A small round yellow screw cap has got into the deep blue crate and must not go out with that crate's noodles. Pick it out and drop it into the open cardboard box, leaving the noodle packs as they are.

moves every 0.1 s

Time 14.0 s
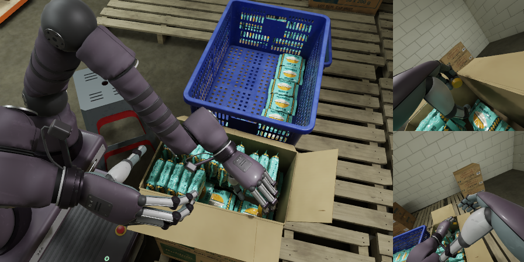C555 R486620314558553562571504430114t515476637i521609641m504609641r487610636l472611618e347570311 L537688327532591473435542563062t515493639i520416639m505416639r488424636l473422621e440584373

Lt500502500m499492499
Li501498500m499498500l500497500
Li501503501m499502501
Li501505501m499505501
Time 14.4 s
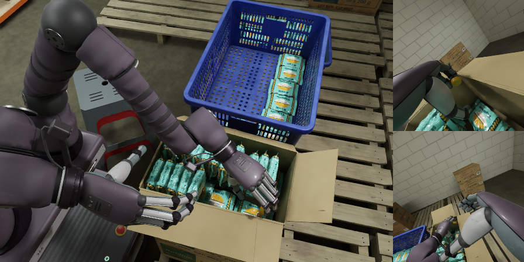C555 R486620314558553562571504430114t515476637i521609641m504609641r487610636l472611618e347570311 L537688327532591473435542563070t515495639i520411639m504410639r488420636l473417621e440584373

Li501506501m499507501
Li502506501m499507501
Li502506501m499506501
Li501504501
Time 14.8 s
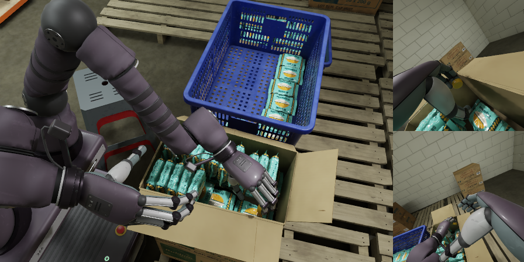C555 R486620314558553562571504430114t515476637i521609641m504609641r487610636l472611618e347570311 L537688327532591473435542563061t515495639i521419640m504418640r488420636l473417621e440584373

Li501503501m499503500
Lm499502500
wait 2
L500498500
hold
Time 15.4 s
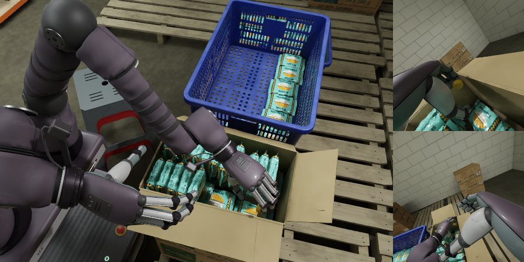C555 R486620314558553562571504430114t515476637i521609641m504609641r487610636l472611618e347570311 L537688327532591474435542563059t515495639i521422641m504420640r488420636l473417621e440584373

hold
L499497500i501499500
hold
L499492500i501498500
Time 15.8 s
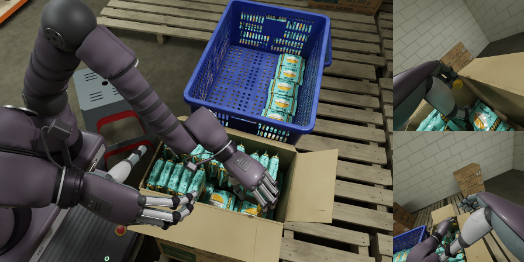C555 R486620314558553562571504430114t515476637i521609641m504609641r487610636l472611618e347570311 L537688327532591473435542563059t515495639i521422641m504420640r488420636l473417621e440584373

L498485500
L497474501m500499500
L495463502
L491453504
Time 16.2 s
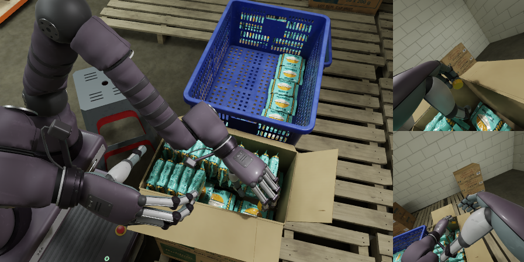C555 R486620314558553562572504430114t515476637i521609641m504609641r487610636l472611618e347570311 L537681327532591473435542563060t515495639i521420641m504419640r488420636l473417621e437581377

L485444507
L480441508
L476443511
L475451511
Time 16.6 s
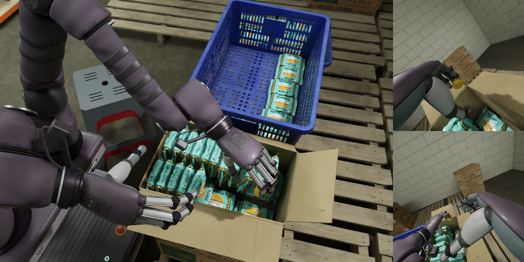C555 R486620314558553562572504430114t515476637i521609641m504609641r487610636l472611618e347570311 L531664329533591473435542563060t515495639i521420641m504419640r488420636l473417621e426575391

L476460510
L481472508
L488483505m499501500
hold
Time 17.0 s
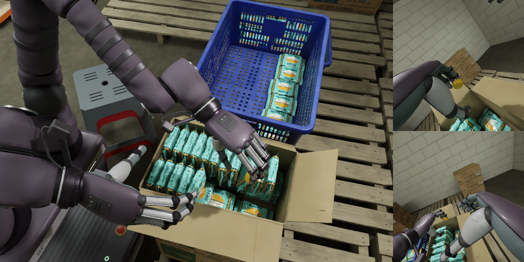C555 R486620314558553562572504430114t515476637i521609641m504609641r487610636l472611618e347570311 L526653332533591473435542563060t515495639i521420641m504419640r488420636l473417621e418572402

hold
hold
Li501500500
L500501499
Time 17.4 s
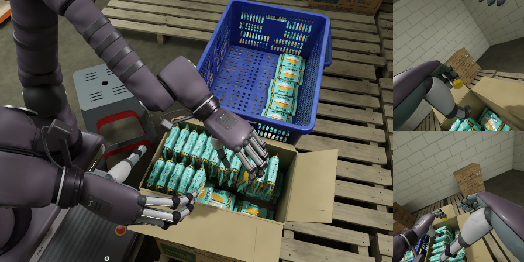C555 R486620314558553562571504430114t515476637i521609641m504609641r487610636l472611618e347570311 L525652333532591473435542563060t515495639i521421641m504420640r488420636l473417621e418572403

L504509499
L508519498
L513532498e519504469
L516542497m498500500
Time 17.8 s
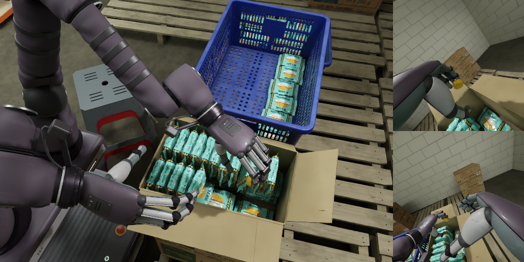C555 R486620314558553562571504430114t515476637i521609641m504609641r487610636l472611618e347570311 L528659332532591474434542563060t515495639i521421641m504420640r488420636l473417621e421573398

L516552497
L515557498
L511556499
L507550500
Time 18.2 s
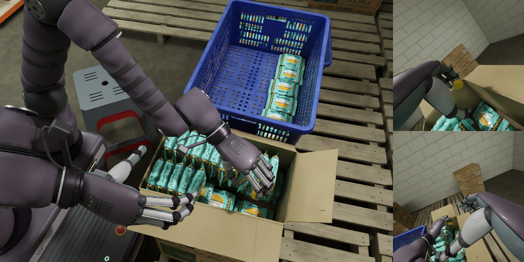C555 R486620314558553562571504430114t515476637i521609641m504609641r487610636l472611618e347570311 L533677331532591474434541563060t515495639i521421641m503420640r488420636l473417621e431577384

L504540500
L502530500m500500501
L500519500
Li501499500
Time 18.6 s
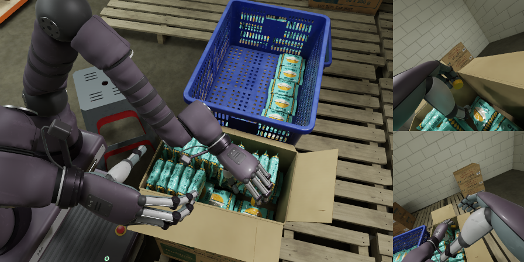C555 R486620314558553562571504430114t515476637i521609641m504609641r487610636l472611618e347570311 L534687331532591473435542563060t515495639i521421641m504419641r488420636l473417621e437582377

L499503500
hold
Lm499500499
hold
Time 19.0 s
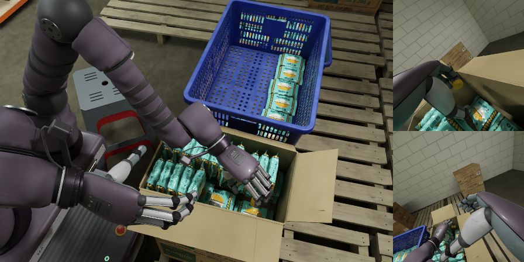C555 R486620314558553562571504430114t515476637i521609641m504609641r487610636l472611618e347570311 L533687331532591473435542563060t515495639i521421641m504419641r488420636l473417621e438582377

hold
hold
Li500492500m500506500
Li499491500m500505501
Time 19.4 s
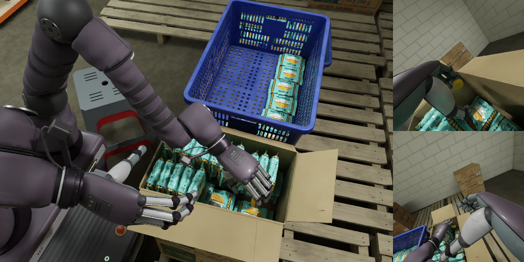C555 R486620314558553562571504430114t515476637i521609641m504609641r487610636l472611618e347570311 L533687331532591473435542563061t515495639i520417641m504422641r488420636l473417621e438582377

Li499491500
Li500491500
Li501492500
Li501497500
